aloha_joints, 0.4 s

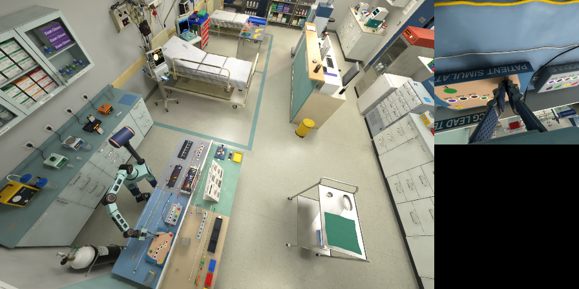R joints 32 68 41 66 2 41 -76, 745 31 919, 34 54 -77, -84 54 2, 10. Torso joints 400. Base. Camera 1061 474 2764, -45 30 -84, 48 88 5
[0.551, 1.189, 0.709, 1.150, 0.035, 0.708, -1.322, 0.07, 0.400, 0.000, 0.000, 0.000]

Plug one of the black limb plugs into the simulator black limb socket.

[0.554, 1.189, 0.713, 1.149, 0.039, 0.713, -1.323, 0.18, 0.400, 0.000, 0.000, 0.000]
